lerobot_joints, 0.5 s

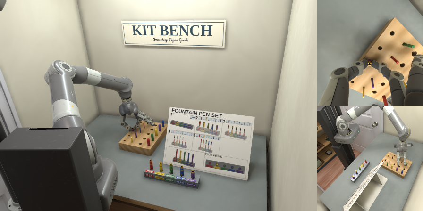R joints -32 61 -55 90 35 66 19, 671 -58 74, 2 -7 -100, 26 -96 7, 7, tips 0 -18 175, 30 119 162, 0 12 177, -30 122 159. Torso joints 798. Base. Camera -603 -365 875, 89 10 -45, 8 -100 -6
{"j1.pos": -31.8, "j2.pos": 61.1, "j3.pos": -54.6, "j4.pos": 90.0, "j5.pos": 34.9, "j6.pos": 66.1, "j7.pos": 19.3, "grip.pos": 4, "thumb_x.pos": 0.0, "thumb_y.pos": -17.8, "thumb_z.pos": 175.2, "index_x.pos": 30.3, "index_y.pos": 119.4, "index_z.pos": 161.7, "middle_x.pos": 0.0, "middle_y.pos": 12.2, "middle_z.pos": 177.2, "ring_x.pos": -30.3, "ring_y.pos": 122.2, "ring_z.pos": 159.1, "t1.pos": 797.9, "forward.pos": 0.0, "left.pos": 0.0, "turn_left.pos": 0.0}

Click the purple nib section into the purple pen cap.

{"j1.pos": -33.0, "j2.pos": 57.2, "j3.pos": -56.7, "j4.pos": 90.3, "j5.pos": 30.3, "j6.pos": 69.7, "j7.pos": 19.7, "grip.pos": 0, "thumb_x.pos": 0.0, "thumb_y.pos": -9.4, "thumb_z.pos": 172.5, "index_x.pos": 30.3, "index_y.pos": 109.0, "index_z.pos": 169.5, "middle_x.pos": 0.0, "middle_y.pos": 0.1, "middle_z.pos": 172.6, "ring_x.pos": -30.3, "ring_y.pos": 106.7, "ring_z.pos": 169.9, "t1.pos": 798.0, "forward.pos": -0.1, "left.pos": 0.0, "turn_left.pos": 0.0}
